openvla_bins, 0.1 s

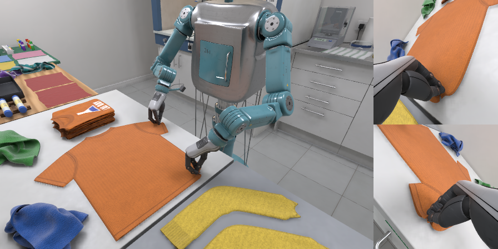R -134 -13 1001, 0 84 54, -55 45 -70, 0, tips 14 41 124, 22 50 125, 3 49 125. L 34 153 740, 0 84 54, 99 -8 13, 0, tips 13 -48 122, 21 -44 124, 4 -50 125. Base. Camera 1364, 0 -84 -54

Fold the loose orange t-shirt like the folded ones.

128 126 127 128 128 128 0 128 128 128 128 128 128 128 128 128 128 127 127 128 128 128 0 128 128 128 128 128 128 128 128 128 128 128 128
